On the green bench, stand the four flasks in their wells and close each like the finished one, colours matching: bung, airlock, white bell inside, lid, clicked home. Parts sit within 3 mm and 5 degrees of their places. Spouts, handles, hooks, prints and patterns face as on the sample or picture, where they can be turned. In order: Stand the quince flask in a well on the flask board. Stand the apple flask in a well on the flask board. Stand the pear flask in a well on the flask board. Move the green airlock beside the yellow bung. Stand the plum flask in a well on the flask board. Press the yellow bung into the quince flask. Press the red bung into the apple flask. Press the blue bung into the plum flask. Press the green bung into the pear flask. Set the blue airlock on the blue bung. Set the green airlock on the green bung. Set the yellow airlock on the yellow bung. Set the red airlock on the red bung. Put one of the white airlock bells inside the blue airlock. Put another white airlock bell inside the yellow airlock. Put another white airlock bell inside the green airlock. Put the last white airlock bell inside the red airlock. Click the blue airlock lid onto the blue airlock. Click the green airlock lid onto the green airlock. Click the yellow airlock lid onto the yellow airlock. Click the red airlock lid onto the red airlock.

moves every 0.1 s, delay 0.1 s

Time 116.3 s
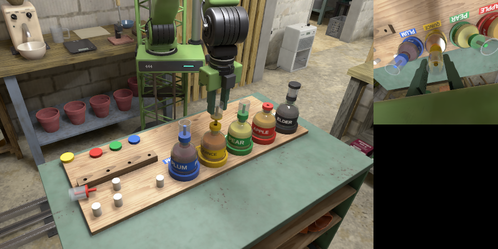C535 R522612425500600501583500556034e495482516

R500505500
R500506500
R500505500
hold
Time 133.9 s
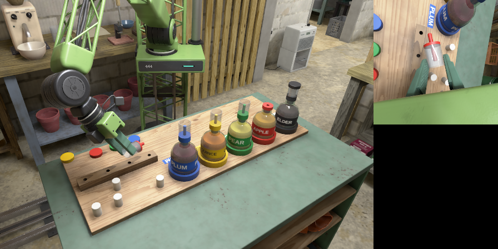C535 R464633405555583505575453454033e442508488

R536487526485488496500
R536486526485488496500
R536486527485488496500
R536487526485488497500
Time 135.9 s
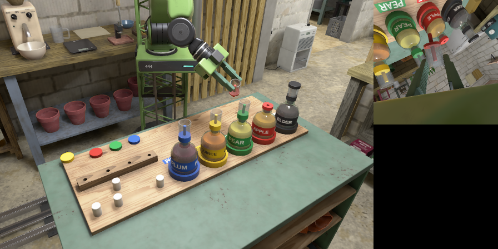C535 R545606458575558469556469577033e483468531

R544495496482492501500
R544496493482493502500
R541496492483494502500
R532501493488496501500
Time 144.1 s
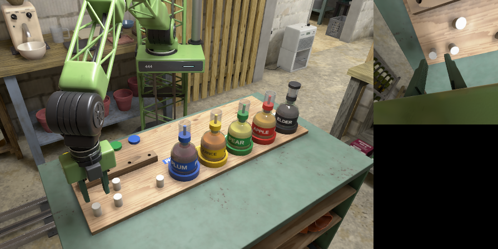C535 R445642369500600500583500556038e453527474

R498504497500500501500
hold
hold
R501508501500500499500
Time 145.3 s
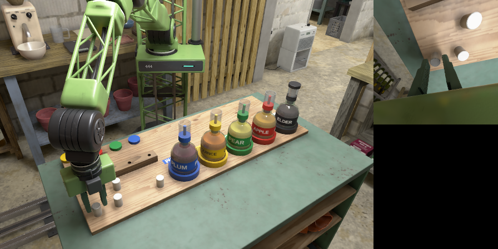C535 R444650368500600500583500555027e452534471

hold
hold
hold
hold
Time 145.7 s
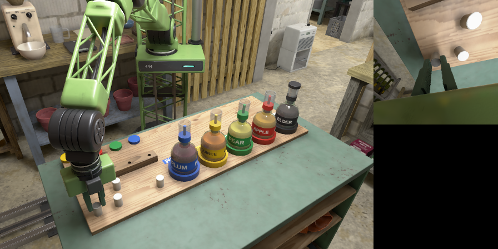C535 R444650368500600500583500555021e452534471

R500493500
R500485500
R501473501
R504466503
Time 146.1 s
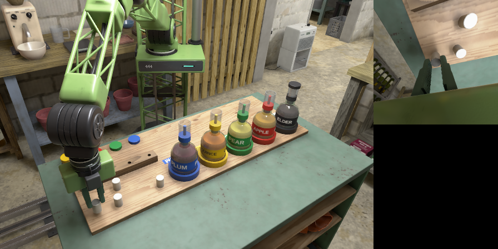C535 R444646368500600500583500555021e452532472

R512459508
R519457514
R527460520
R532466525
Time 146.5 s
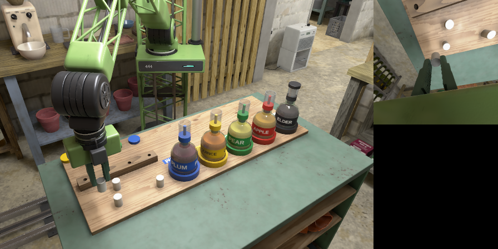C535 R450629373500600499583500555021e455521478

R536472527
R537475528
R538476529
R539477529
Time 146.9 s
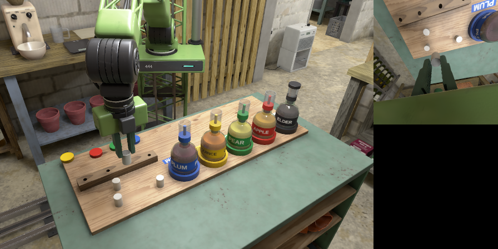C535 R466617384500600499583500555021e464506488

R539478529
R539478529
R539478530500500499500
R538479529
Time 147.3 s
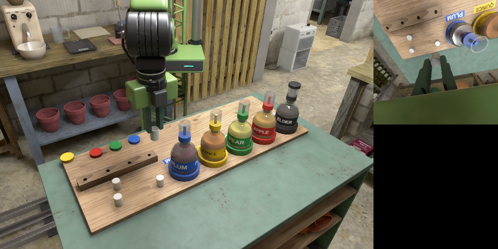C535 R482607397500600499583500555021e473494499

R537483528500500500500
R535488525
R525499518
R514509511
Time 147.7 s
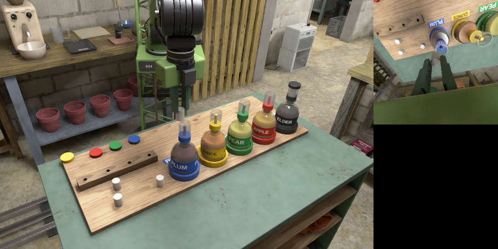C535 R497601409500600498583501555021e481484510

R505509504
hold
hold
hold
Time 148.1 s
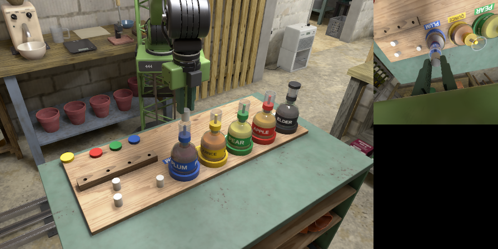C535 R499604411500600499583500555021e483484511

R499503499
R499505499
R499507499
R500508500
R500510500
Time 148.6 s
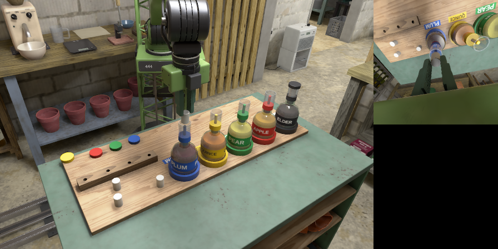C535 R499605410500600499583500555021e483484510

R500512500
R500512500
R500512500
R500508500
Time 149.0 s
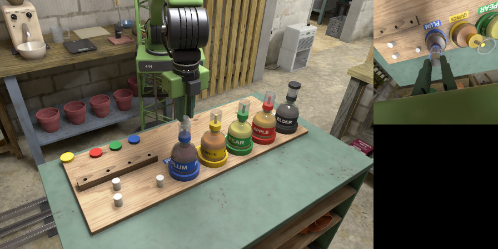C535 R499610410500600499583500555021e483486508

hold
hold
hold
hold
R500500500500500500510
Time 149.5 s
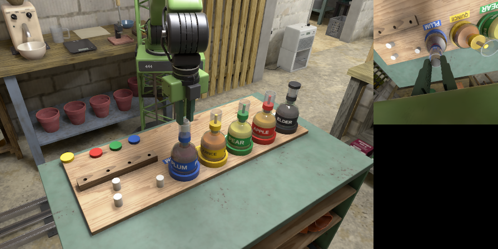C535 R499612410500600499583500555021e483487507

R500500500500500500507
hold
hold
hold
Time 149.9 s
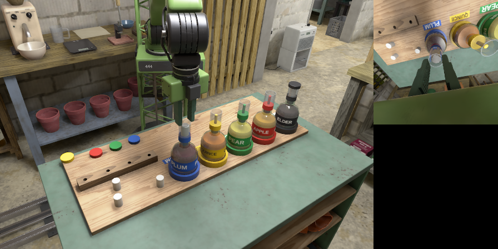C535 R499612410500600499583500555028e483487507

hold
R500498500
R498491499
R495483496
R484485488
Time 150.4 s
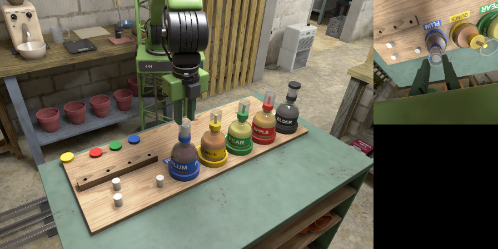C535 R499611410500600499583500555028e483486508

R473494478500500500510
R463506471
R460513469
R458517468
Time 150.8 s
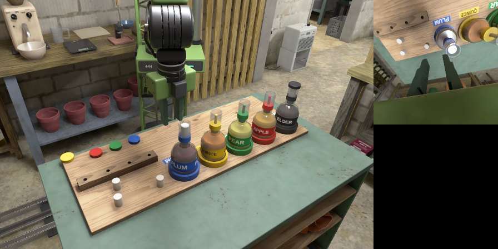C535 R489607402500600499583500555037e477489504

R459518467
R460520468
R461524470
R465532473
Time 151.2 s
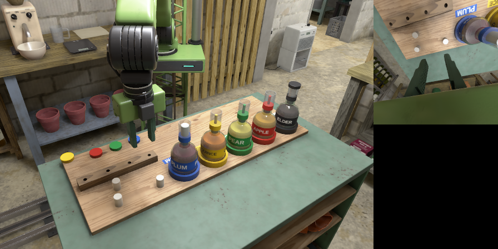C535 R471615388501600499583500555038e468501492

R470538476
R478544482500500501500
R485546488
R493539494
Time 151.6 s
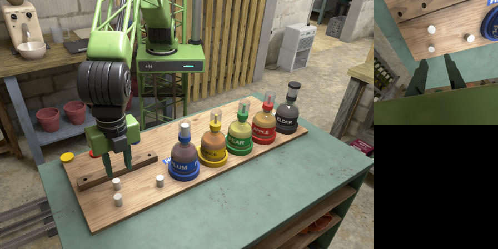C535 R458631378500600500583500555038e461515481

R497527497
R499513500
hold
R500500500
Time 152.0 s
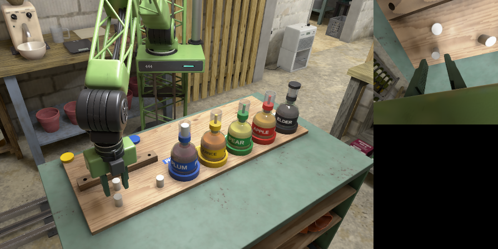C535 R456643376500600500583500555038e459522477

hold
R500502500
R500508500
R500515500
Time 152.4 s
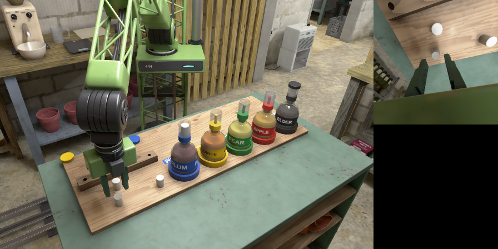C535 R456643376500600499583501555038e459523477

R500517500
R500513500500500500491
R500507500
R500504500
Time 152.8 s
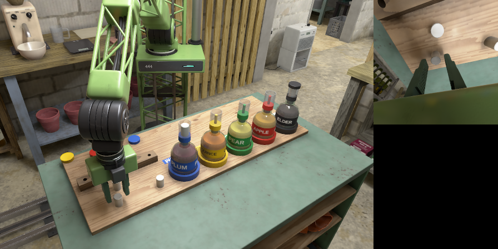C535 R456650376500600500583500555035e459526475

R500502500
R500501500500500500471
hold
hold
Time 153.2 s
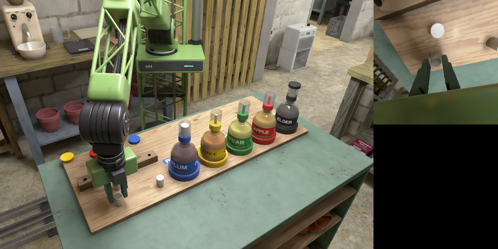C535 R456651376500600500583501555022e459526474

hold
hold
hold
R500492500
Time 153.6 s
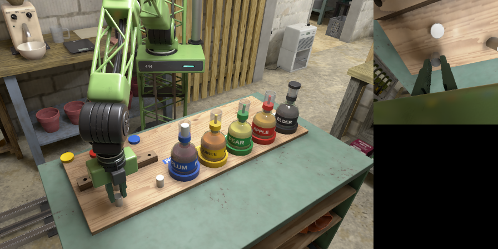C535 R456651376500600500583501555021e459526474

R500483500
R500470501
R502462504
R506458514
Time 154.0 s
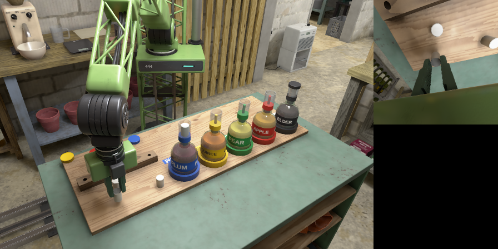C535 R456644376500600499583501555021e460523477

R510459524
R515466536
R519473544
R521476547
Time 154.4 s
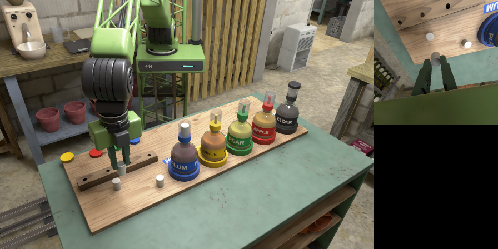C535 R460627386500600499583501555021e462507487

R521476547
R525476545
R530477543
R535479538
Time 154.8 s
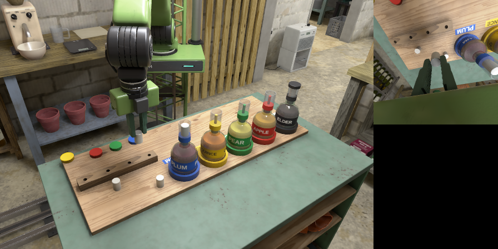C535 R470617406500600499583501555021e467490503

R540480533
R546483526
R550485520
R553487512
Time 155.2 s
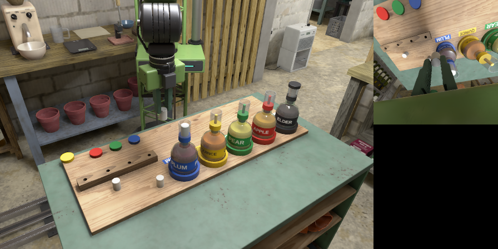C535 R486609420499600499583501555021e476479515

R555490507
R555492504
R552493504
R540498503500500499500
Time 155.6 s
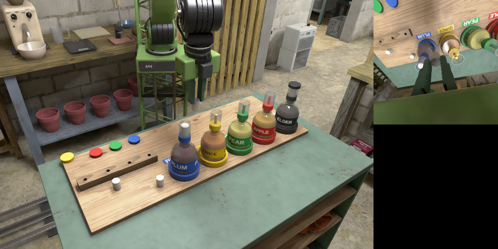C535 R509604424499600500583501555021e488477519

R526504502
R513505500
hold
hold
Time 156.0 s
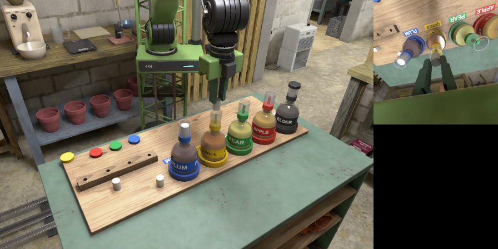C535 R522604425500600500583500555021e494479519

hold
hold
R500502500
R499504500
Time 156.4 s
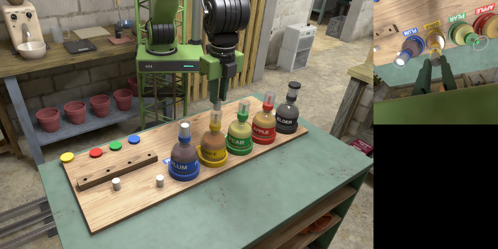C535 R522604425500600500583500555021e494479519

R500506500
R500507500
R500509500
R500511500
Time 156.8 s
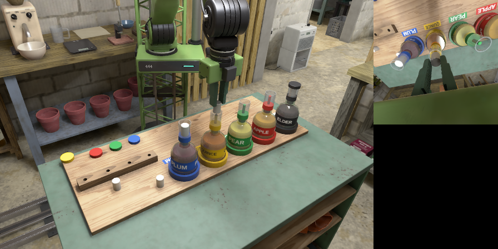C535 R522607425500600500583500555021e495480518

R500512501
R500512501
R500508500
hold
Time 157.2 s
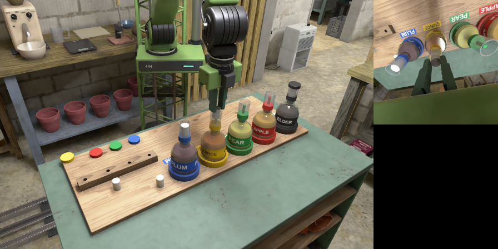C535 R522612426500600500583500555021e495481516

hold
hold
R500500500500499500510
R500500500500499500507
hold
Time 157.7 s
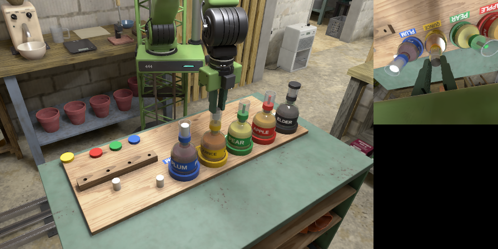C535 R522612426500600500583500556023e495482516

hold
hold
hold
hold
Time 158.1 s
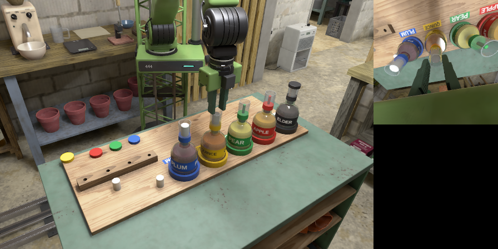C535 R522612426500600500583500556028e495482516

hold
R499499500
R497493501
R492488502
R479490506
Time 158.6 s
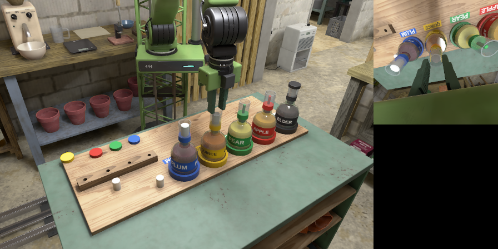C535 R521611426500600500583500556028e495481517

R465498508500501500510
R456506502
R453512492
R454516482
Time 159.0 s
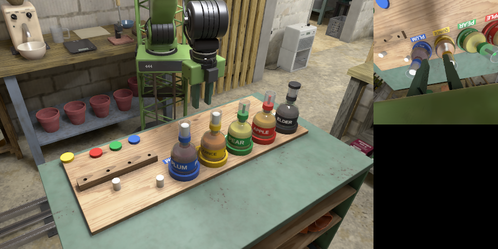C535 R508610428500600499583500555037e488478519

R455516478
R457517474
R458518472
R459519470
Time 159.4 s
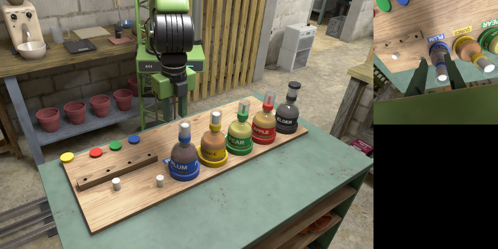C535 R489616418500600500583500555038e478483510

R459518470
R459518469
R460518469
R461518469
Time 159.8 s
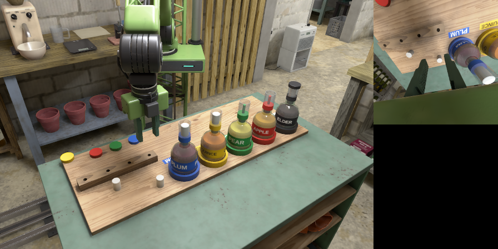C535 R472624405500600500583500555038e468493499

R461519471
R467525476
R475531481
R486530489
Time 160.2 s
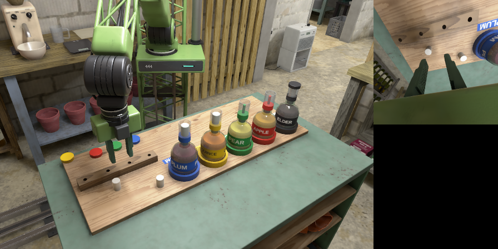C535 R456633393500600500583500555038e459505489

R494524496
R500513500
hold
hold
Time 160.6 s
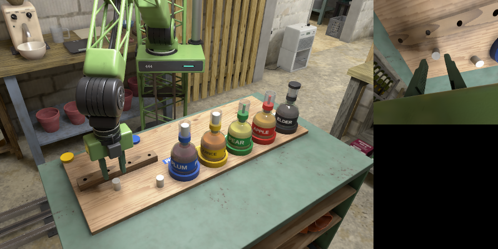C535 R452643390500600500583500555038e457512484

hold
R500508499
R500515499
R500517500
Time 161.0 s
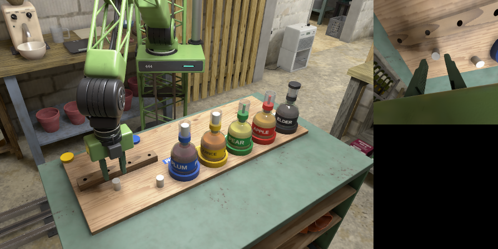C535 R452644390500600499583500555038e457512483

R500513501500499501491
R500508500
R501505499501500500500
R500502500
